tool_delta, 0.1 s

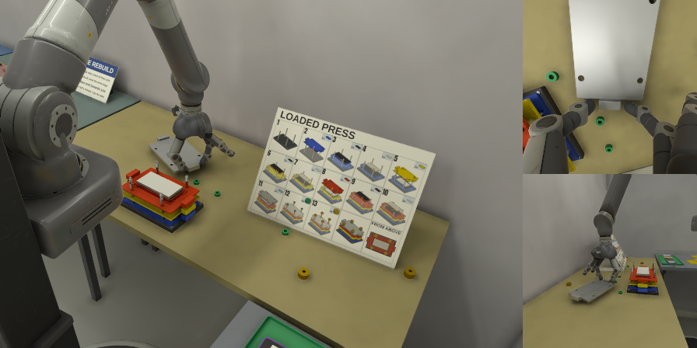R -160 753 1089, 0 100 0, 80 0 60, 50, tips 0 -37 176, 30 123 158, 0 35 178, -30 122 160. Base. Camera 794, 4 58 81, 100 -7 0

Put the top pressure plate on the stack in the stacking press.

R510499491500500500501t500500500i500502497m500501500r500504496 B500500500
